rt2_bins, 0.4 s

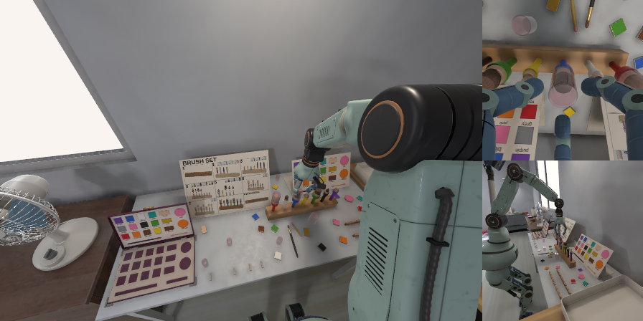R 435 -148 175, -2 -1 -100, 46 89 -2, 45, tips 0 -31 146, 26 15 147, -26 15 146. Base. Camera 56 193 730, 73 -15 -67, -20 -98 0

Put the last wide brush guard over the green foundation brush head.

0 95 111 134 128 127 185 173 128 128 128 128 128 128 128 128 128 128 128 128
